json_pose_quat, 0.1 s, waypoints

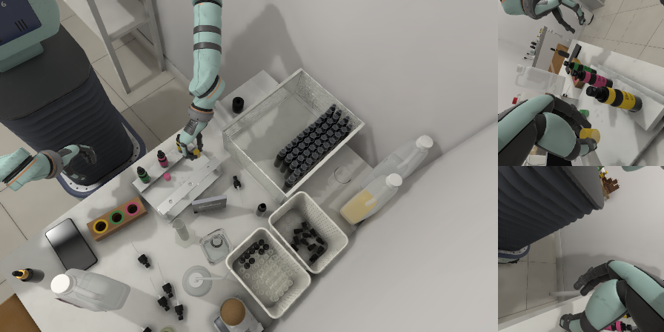R 435 -41 91, 29 14 -95, -60 80 -6, 38, tips 13 14 105, 20 64 106, 5 65 105. L 579 217 87, 34 4 -94, -10 100 0, 12, tips 13 -28 105, 20 -52 105, 5 -52 105. Base. Camera 917 9 928, -23 32 -92, 66 74 9
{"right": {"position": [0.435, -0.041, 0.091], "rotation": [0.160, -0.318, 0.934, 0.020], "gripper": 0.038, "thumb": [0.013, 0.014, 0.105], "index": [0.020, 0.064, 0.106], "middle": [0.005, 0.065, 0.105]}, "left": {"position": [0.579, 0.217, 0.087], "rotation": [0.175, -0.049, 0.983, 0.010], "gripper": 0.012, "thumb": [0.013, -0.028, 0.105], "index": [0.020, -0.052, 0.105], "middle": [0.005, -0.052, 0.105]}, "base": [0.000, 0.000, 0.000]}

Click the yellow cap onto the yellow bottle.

{"right": {"position": [0.434, -0.041, 0.091], "rotation": [0.163, -0.315, 0.935, 0.018]}, "left": {"position": [0.563, 0.212, 0.111], "rotation": [0.172, -0.021, 0.985, 0.004], "gripper": 0.000, "thumb": [0.014, -0.037, 0.102], "index": [0.019, -0.048, 0.104], "middle": [0.005, -0.047, 0.103]}}
